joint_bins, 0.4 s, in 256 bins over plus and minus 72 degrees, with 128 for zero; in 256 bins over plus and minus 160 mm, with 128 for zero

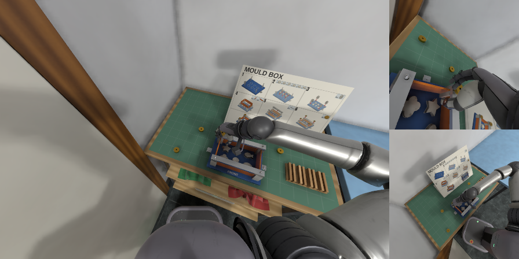R joints 119 73 55 133 -105 -45 27, 415 -125 869, 0 0 -100, 78 62 0, 32, tips 12 15 105, 20 63 105, 5 56 103, -9 34 55. Torso joints 689. Base. Head 0 54. Camera 120 -1 1352, 58 0 -81, 0 -100 0

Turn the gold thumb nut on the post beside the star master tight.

129 129 127 118 139 130 113 125 128 128 128 128 128 128 128 131 129 128 128 128 128 128 128 128 128 128
